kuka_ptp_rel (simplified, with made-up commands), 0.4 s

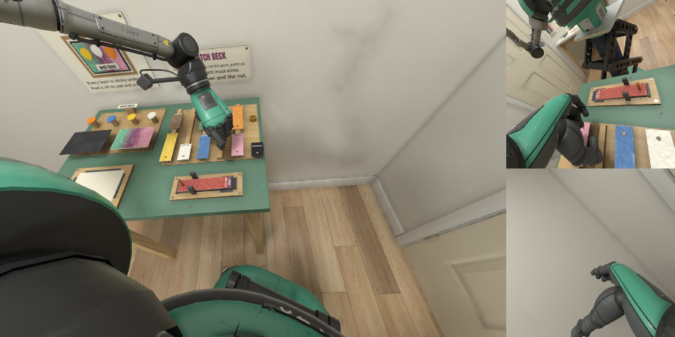R joints 52 40 -12 141 27 -74 118, 502 -129 1255, 63 78 -4, 78 -62 11, 96, tips 15 -12 123, 21 106 124, 4 106 125, -13 107 122, -28 104 102. L joints -39 129 22 95 -27 71 64, 422 288 866, -3 3 -100, 52 85 1, 24, tips 16 -20 107, 16 -74 108, 6 -43 74, -10 -40 66, -21 -39 60. Torso joints 207. Base. Head 23 47. Camera 144 31 1244, 50 26 -82, 38 -92 -7

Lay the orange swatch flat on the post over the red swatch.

R: PTP_REL {A1 -0.02, A2 0.00, A3 -0.01, A4 -0.05, A5 0.00, A6 0.05, A7 -0.01}
L: PTP_REL {A1 -4.84, A2 2.11, A3 1.03, A4 -10.27, A5 10.29, A6 -12.10, A7 14.73}
